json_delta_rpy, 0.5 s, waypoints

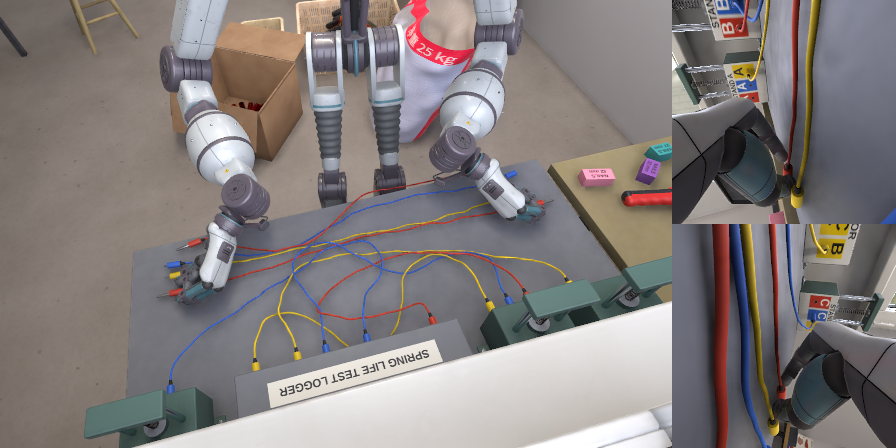R 542 -446 14, 15 -86 -49, 99 14 6, 10, tips 20 37 153, 24 79 155, 9 54 92. L 396 388 15, -14 86 -49, -98 -17 -3, 10, tips 21 -37 153, 23 -80 155, 9 -54 93. Camera 966 -82 828, -57 -1 -82, 6 100 -6

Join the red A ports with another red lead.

{"right": {"position": {"x": 0.0, "y": -0.1, "z": -1.9}, "rotation": {"roll": 0.1, "pitch": 0.0, "yaw": 0.0}, "thumb": {"thumb_x": 2.9, "thumb_y": 0.1, "thumb_z": -0.1}, "index": {"index_x": -0.1, "index_y": 0.7, "index_z": 0.0}, "middle": {"middle_x": 0.0, "middle_y": 0.1, "middle_z": -0.2}}, "left": {"position": {"x": 0.0, "y": -0.4, "z": -2.9}, "rotation": {"roll": 0.3, "pitch": -1.8, "yaw": -0.3}, "grip": 0.05, "thumb": {"thumb_x": 1.8, "thumb_y": -4.0, "thumb_z": -0.1}, "index": {"index_x": 1.0, "index_y": 5.2, "index_z": -1.0}, "middle": {"middle_x": 0.0, "middle_y": 0.0, "middle_z": -2.0}}}
